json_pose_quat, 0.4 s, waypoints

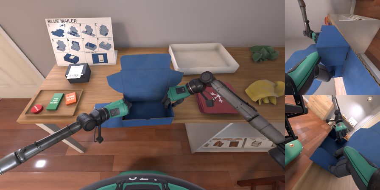R 444 -138 49, 2 16 -99, -7 98 16, 4, tips 16 38 123, 22 58 123, 6 58 122, -11 46 60, -22 42 51. L 459 92 40, 81 -11 -58, 1 98 -18, 0, tips 9 -39 123, 25 -51 125, 5 -52 124, -10 -43 56, -22 -42 51. Base. Head 0 49. Camera 96 1 586, 62 0 -79, 0 -100 0
{"right": {"position": [0.444, -0.138, 0.049], "rotation": [0.015, -0.036, 0.996, 0.080], "gripper": 0.004, "thumb": [0.016, 0.038, 0.123], "index": [0.022, 0.058, 0.123], "middle": [0.006, 0.058, 0.122], "ring": [-0.011, 0.046, 0.060], "little": [-0.022, 0.042, 0.051]}, "left": {"position": [0.459, 0.092, 0.040], "rotation": [0.452, -0.037, 0.887, -0.082], "gripper": 0.000, "thumb": [0.009, -0.039, 0.123], "index": [0.025, -0.051, 0.125], "middle": [0.005, -0.052, 0.124], "ring": [-0.010, -0.043, 0.056], "little": [-0.022, -0.042, 0.051]}, "base": [0.000, 0.000, 0.000], "head": [0.000, 0.852]}

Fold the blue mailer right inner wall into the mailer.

{"right": {"position": [0.443, -0.139, 0.031], "rotation": [-0.008, -0.027, 0.996, 0.085], "gripper": 0.000, "thumb": [0.019, 0.067, 0.109], "index": [0.022, 0.051, 0.120], "middle": [0.006, 0.052, 0.119], "ring": [-0.011, 0.045, 0.058]}, "left": {"position": [0.462, 0.091, 0.037], "rotation": [0.449, -0.037, 0.889, -0.082], "thumb": [0.017, -0.059, 0.116], "index": [0.021, -0.040, 0.121], "middle": [0.005, -0.044, 0.120], "little": [-0.021, -0.041, 0.052]}, "head": [-0.001, 0.849]}
